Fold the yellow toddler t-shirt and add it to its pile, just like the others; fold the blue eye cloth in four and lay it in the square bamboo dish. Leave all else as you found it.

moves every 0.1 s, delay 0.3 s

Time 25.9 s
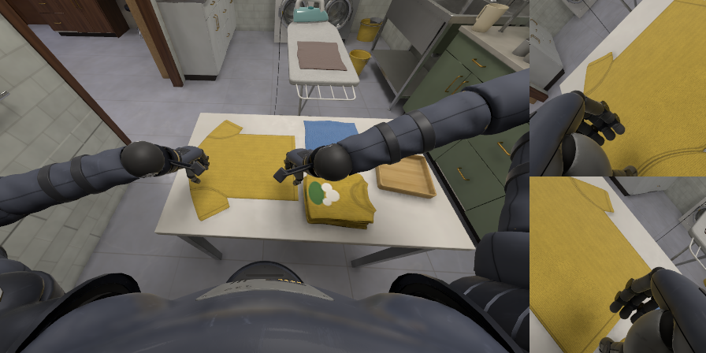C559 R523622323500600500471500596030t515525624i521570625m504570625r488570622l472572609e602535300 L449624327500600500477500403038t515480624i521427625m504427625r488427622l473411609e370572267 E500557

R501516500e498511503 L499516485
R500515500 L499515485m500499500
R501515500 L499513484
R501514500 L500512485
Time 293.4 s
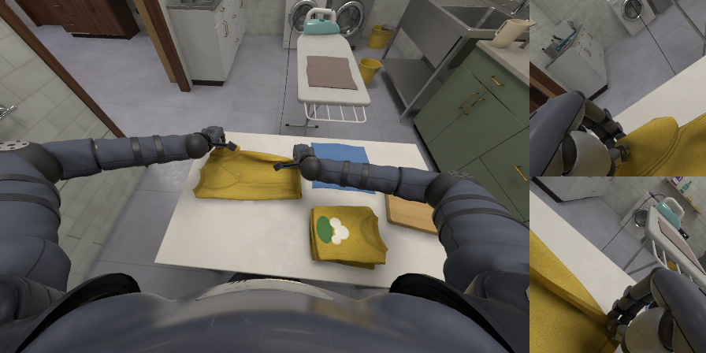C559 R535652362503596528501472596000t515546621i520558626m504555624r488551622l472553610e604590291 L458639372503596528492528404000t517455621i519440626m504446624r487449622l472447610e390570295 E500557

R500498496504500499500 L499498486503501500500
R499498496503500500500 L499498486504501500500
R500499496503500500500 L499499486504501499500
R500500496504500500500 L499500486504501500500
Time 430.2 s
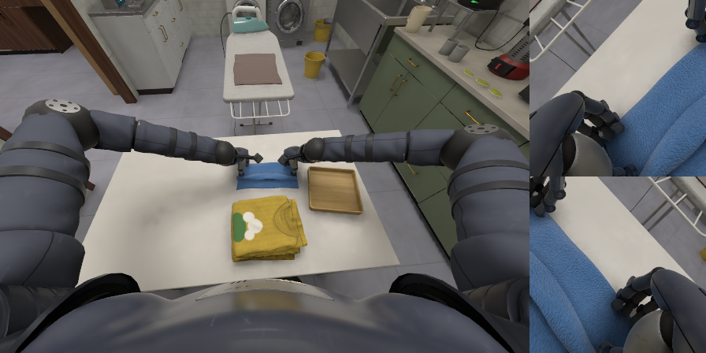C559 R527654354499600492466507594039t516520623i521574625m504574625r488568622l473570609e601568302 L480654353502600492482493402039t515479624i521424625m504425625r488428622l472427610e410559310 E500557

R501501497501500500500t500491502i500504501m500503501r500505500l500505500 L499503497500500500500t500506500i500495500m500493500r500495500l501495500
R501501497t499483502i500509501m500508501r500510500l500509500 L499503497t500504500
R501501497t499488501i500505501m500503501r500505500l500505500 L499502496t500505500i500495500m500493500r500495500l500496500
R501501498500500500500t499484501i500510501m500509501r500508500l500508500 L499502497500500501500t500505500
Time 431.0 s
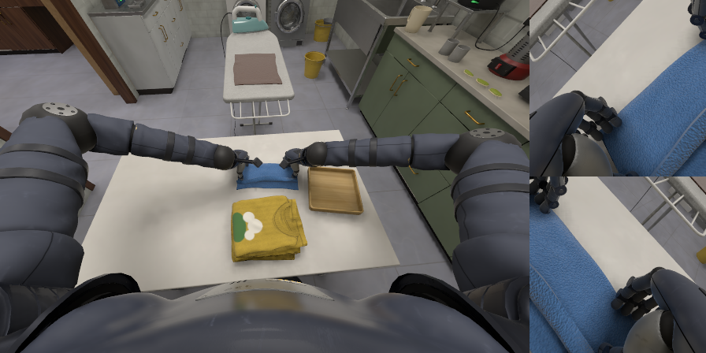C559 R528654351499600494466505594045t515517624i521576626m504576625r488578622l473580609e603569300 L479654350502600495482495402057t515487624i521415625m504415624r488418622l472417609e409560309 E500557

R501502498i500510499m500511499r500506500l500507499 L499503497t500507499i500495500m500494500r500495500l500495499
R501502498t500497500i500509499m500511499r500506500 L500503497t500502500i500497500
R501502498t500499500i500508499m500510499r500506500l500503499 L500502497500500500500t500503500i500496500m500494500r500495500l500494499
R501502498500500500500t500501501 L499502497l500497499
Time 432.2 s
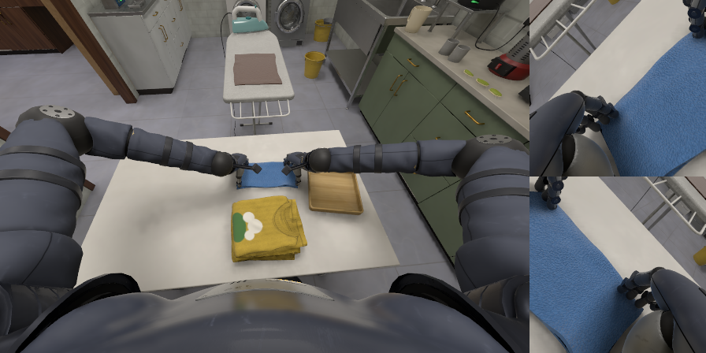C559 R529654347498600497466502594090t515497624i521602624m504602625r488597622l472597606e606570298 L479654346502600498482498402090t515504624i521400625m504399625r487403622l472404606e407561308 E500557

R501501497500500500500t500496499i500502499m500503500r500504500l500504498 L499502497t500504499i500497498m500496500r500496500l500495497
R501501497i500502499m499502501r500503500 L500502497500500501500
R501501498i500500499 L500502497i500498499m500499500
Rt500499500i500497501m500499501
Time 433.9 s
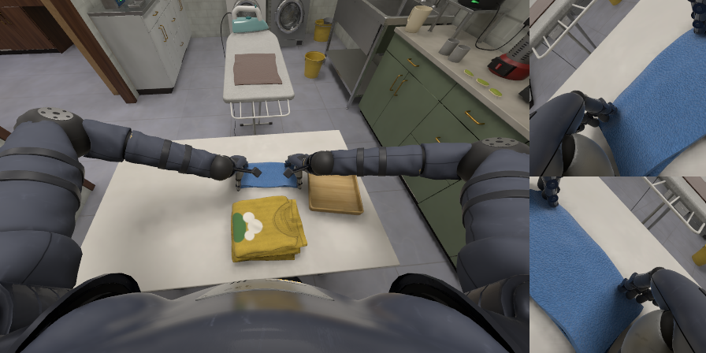C559 R530653345498600498466502594096t515490624i521603625m504603626r487605622l472603603e608570296 L478654344501600499482499402096t515510623i521394624m504396625r487396622l473400605e406561308 E500557

R500493500m500502500l500499500 L500493500m500498499
R500493500500499500500e501493501 L501492500
R500493500500498500500t500501501i500498501m500499500r500498500l500499501e501492501 L500491500m500498500
R499492500501496500500l500498502e502493500 L499489500m500499500
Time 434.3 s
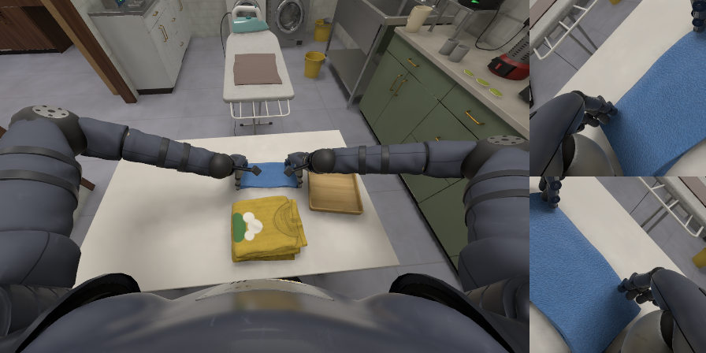C559 R530651345498600498465501594096t515491624i521603625m504602625r487604622l472603603e609569296 L478652344501600498482498402096t515510623i521396624m504398626r487396622l473400605e405560307 E500557

R499492500501493500500t500503501i500496501m500497500r500497500l500500501e502491500 L498488499501501499500t500501500m500499500r500499500
R497492501500490500500t500506501m500499500l500498501 L494487498
R495491503500487500500t500504500i500498500m500496500l500498501 L489485498501502500500i500499500m500499500l499496498
R492491504501486500500t500504501i500499500m500498500r500497500e499493502 L483483496e483484489
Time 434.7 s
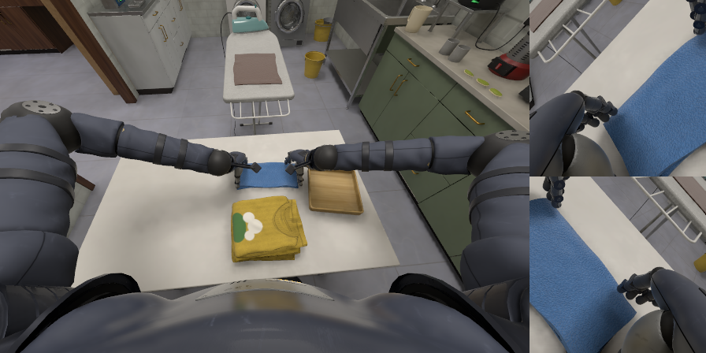C559 R530648345498600498462501592096t515491624i521602625m504602625r487602622l472602604e609566296 L478648344501600498482498402096t515510623i521396624m504396625r487396622l473400604e404557307 E500557

R490491504501485500500t500511502i500494501m500496501r500495500l500497502e494485506 L479482495500501499500t501501500m500499500r500499500e480483485
R489491504501485501500t500502499i500497499m500496500l500498501e491480509 L477481494500502499500
R487491505501485501500t500499499i500498499m500495500r500496500l500497502 L475481493m500499500e472491477
R487494504500485500500t500497498i500499499r500497500l500498501 L474483493500501500500e472494475
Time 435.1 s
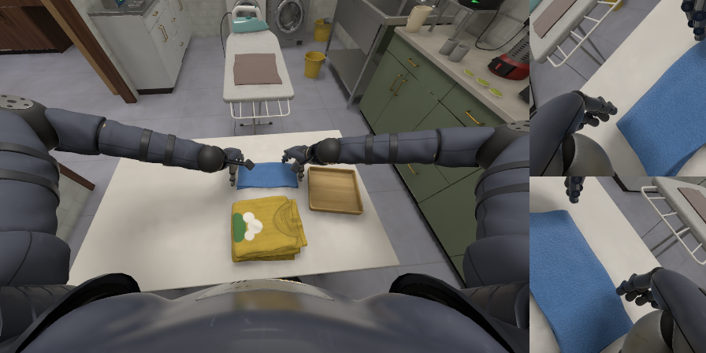C559 R528644346499600499446500584087t515497625i521599626m504599625r487600622l472599605e609561297 L474641343502600500480500402096t515511623i521394624m504395625r487395622l472397603e399553304 E500557

R487495504500485500500t500502500i500498500r500496500l500497501 L475485493501501500500e475496475
R488497503501485500500t500514501i500493501m500496500e486488509 L476488492501502500500e476497474
R488499501501485500500t500505500i500495500m500495500r500496500l500498501e489497506 L477489491501501500500e477502473
R489501500500485500500t500505500m500498500l500498501e493505504 L477489490502501501500
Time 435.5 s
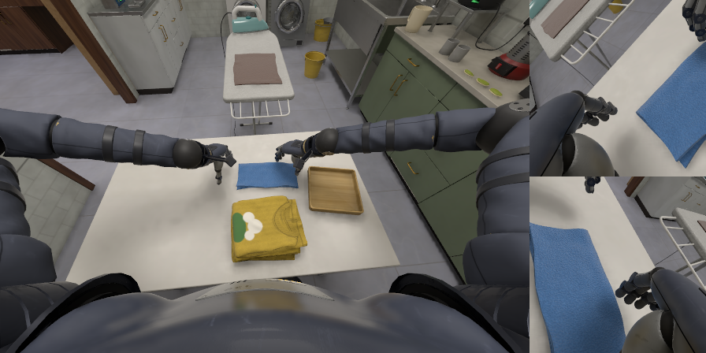C559 R523641348498600499428499569080t515499625i521594625m504594625r488594622l472595607e604553301 L463633340503600500478501402096t516512623i521394624m504394625r487393622l472396602e387548295 E500557

R489501501500485500500t500497499m500497500l500496501e494514503 L477490489
R488502501500485500500t500502500i500498500m500498500r500497500e497517502 L478491489502501501500e480502470
R488503500501485501500t500509499i500494500m500496499r500496500l500497501e496519502 L478492488e482509468
R489504499501485501500t500501500i500499500m500499500 L477494487501500501500
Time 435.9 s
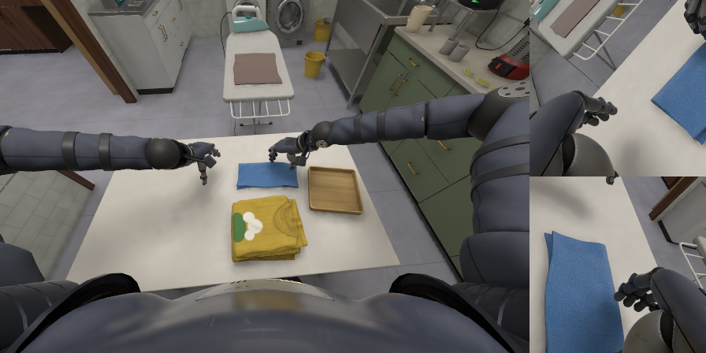C559 R518640349499600500414499552066t515508625i521588625m504589625r488590622l472593608e599550305 L453628337503600502476503403096t516512623i521394624m504394625r487393622l472396602e377547283 E500557

R489504499500486500500t500507500i500495500m500496500r500497500l500497500 L477493487501500501500
R489505499500487500500t500498500i500499500 L478494487501501501500
R490505499501488500500t500499500i500497500m500496500r500497500l500498500 L480495487502501501500
R491505499501489500500t500498500i500499500l500499500 L481496488
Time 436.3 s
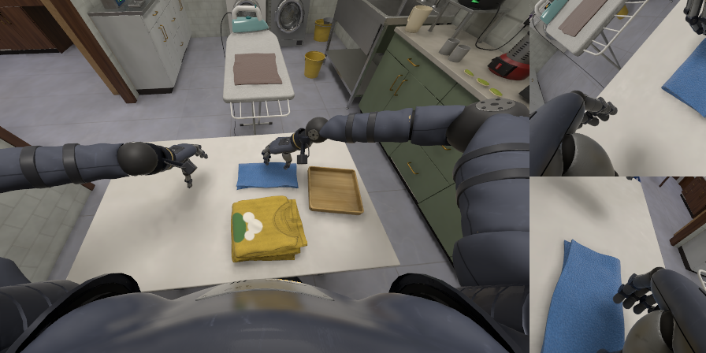C559 R513641349498600500405498532058t515513624i521585625m504586625r488586622l472588609e597558305 L443625332502600505475505403096t516512623i521394624m504394625r487393622l472396602e369550269 E500557

R491505499500490500500i500499500m499500500r500498500l500498500 L482496489501500501500
R492505499500491500500t500505500i500498500m500499500 L483497490
R493505499500492500500t500502500m500498500r500498500l500499500 L485498490501501501500
R494505500500493500500t500504500i500497500l500499500 L488498491
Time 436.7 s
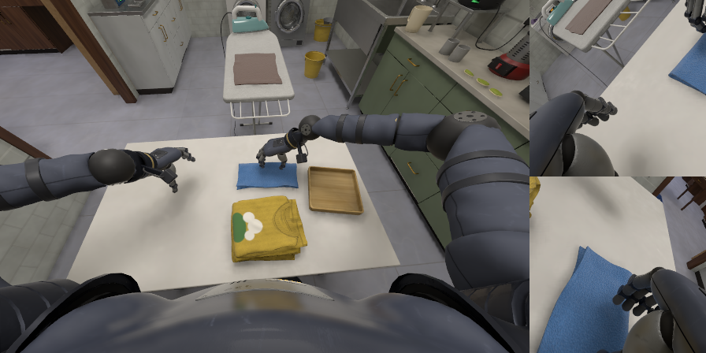C559 R508643349498600500401498514056t515512625i521582625m504582625r488583622l473585609e593565307 L434622326500600507474507404096t516512623i521394624m504394625r487393622l472396602e364552255 E500557

R495504499500495500500t500499500i500499500 L490499493
R497502500500497500500 L494499496
Ri500501500 L498500499
R500500500
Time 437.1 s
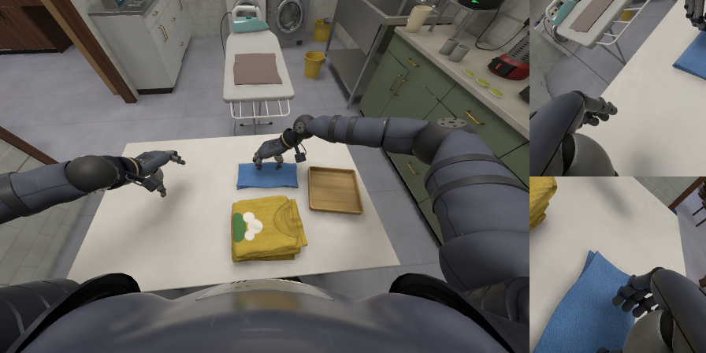C559 R505645349498600499400498501051t515514625i521580625m504581625r488581622l473583609e589569308 L427621322499600509473508404096t516512623i521394624m504394625r487393622l472396602e362554244 E500557

hold
hold
R500502499
R500504499
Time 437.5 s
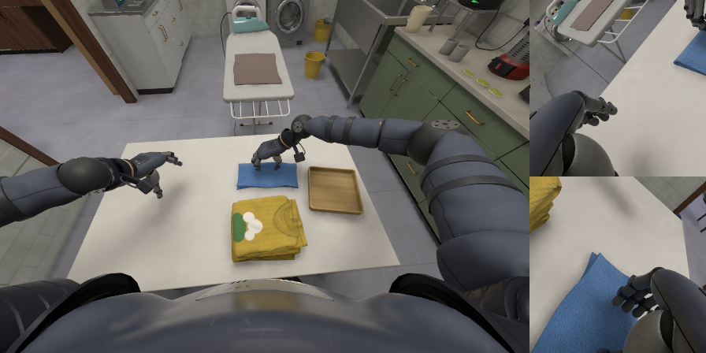C559 R504646348498600499400498499052t515514625i521580625m504581625r488581622l473583609e588570308 L426621321499600508473508404096t516512623i521394624m504394625r487393622l472396602e362555241 E500557

R500506499
R500506499e499500500
R500507499501501500500
R500508499
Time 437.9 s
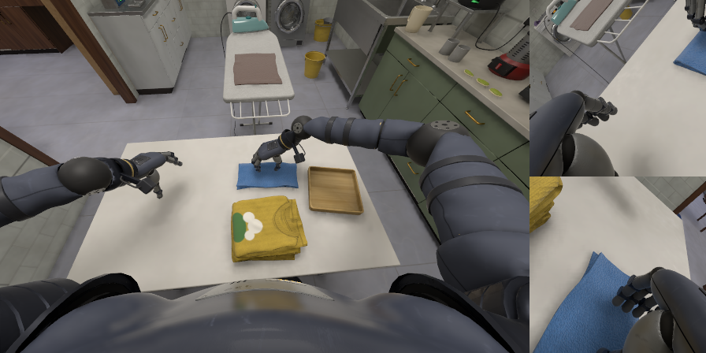C559 R504647348498600499400498499052t515514625i521580625m504581625r488581622l473583609e588571308 L426621321499600508473508404096t516512623i521394624m504394625r487393622l472396602e362555241 E500557

R500509498
R500508498
R500508499500501500500
R500508499
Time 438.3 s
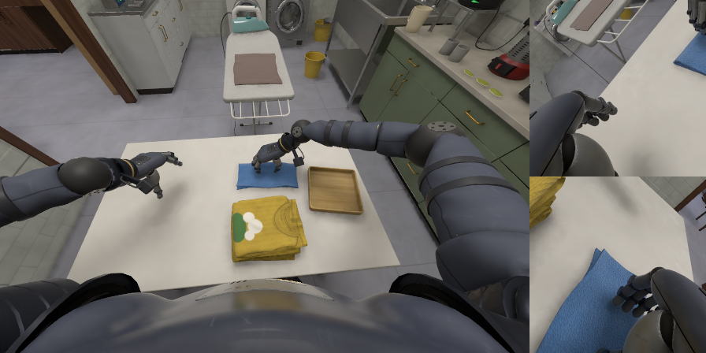C559 R504650348498600500400498500052t515514625i521580625m504581625r488581622l473583609e588572308 L426621321499600508473508404096t516512623i521394624m504394625r487393622l472396602e362555241 E500557

R500506499
R500504499
hold
R501503499
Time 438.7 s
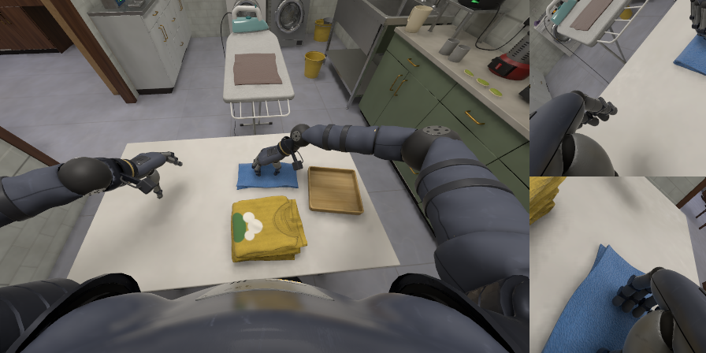C559 R504654347498600500400498500052t515514625i521580625m504580625r488581622l473583609e587574308 L426621321499600508473508404096t516512623i521394624m504394625r487393622l472396602e362555241 E500557

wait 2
Rt500503500i500499500r500494500l500494500
Rt501508499i500496500m500498500
Rt501514498i500493499m500496499
Rt501513498i500493499r500498500l500498500
Rt501513498i500492499m500495500r500497500l500497500
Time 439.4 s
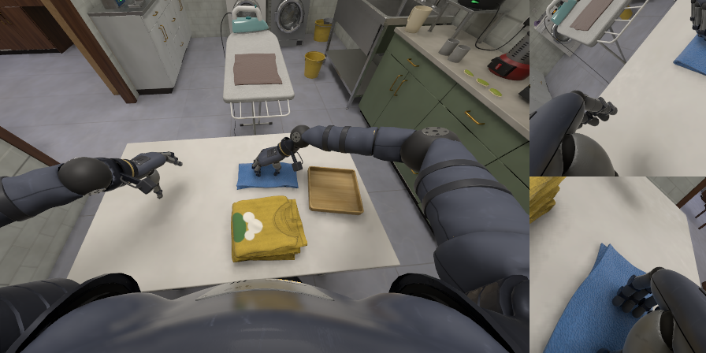C559 R504654347498600501400498501052t515513625i521580625m504580625r488579622l473581609e587574308 L426621322499600508473508404096t516512623i521394624m504394625r487393622l472396602e362555241 E500557

Rt500506500r500496500l500496500
Rt500503500m500496500r500496500l500496500
Rt500499500m500497500r500496500l500496500
Rt500499500i500498500m500497500r500496500l500496500
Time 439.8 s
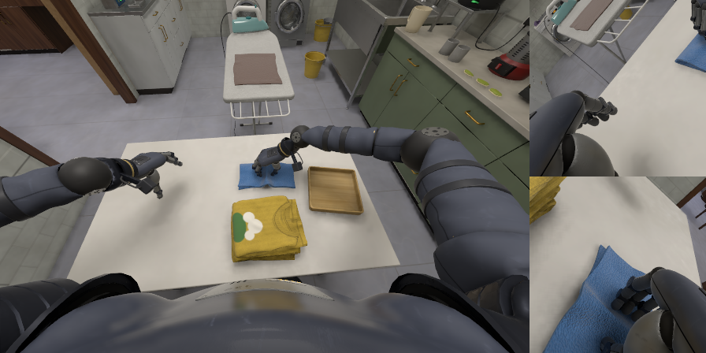C559 R504654347498600500400498500033t516527623i521573625m504576624r488574622l473576609e587574308 L426621322499600508473508404096t516512623i521394624m504394625r487393622l472396602e362555241 E500557

Rt500497501
Rt500502500i500497500m500498500
Rt500505500i500496500m500497500r500499500l500499500
Rt501511498i500493499m500496500r500499500l500499500
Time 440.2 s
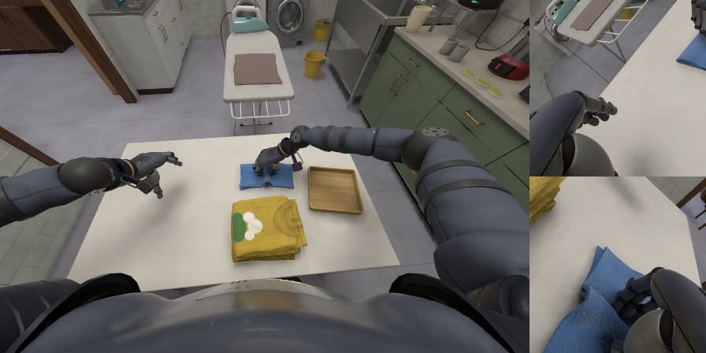C559 R504654347498600500400498500027t516529622i521570624m504572624r488569622l472570609e587574308 L426621322499600508473508404096t516512623i521394624m504394625r487393622l472396602e362555241 E500557

Rt501512497i500492499m500495500r500498500l500498500
Rt501513496i500491498m500494499r500497500l500497500
Rt501508498r500496500l500496500
Rt501508498i500493499m500496500r500496500
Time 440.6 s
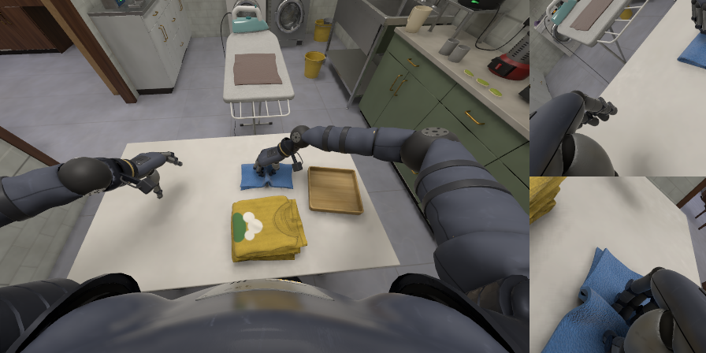C559 R504654347498600500400498500017t516535622i521565624m504568624r488566622l472568609e587574308 L426621322499600508473508404096t516512623i521394624m504394625r487393622l472396602e362555241 E500557

Rt500507498l500497500
Rt501511496i500491498m500495499r500497500l500497500
Rr500497500l500497500
Rt501514495i499490497m500495499
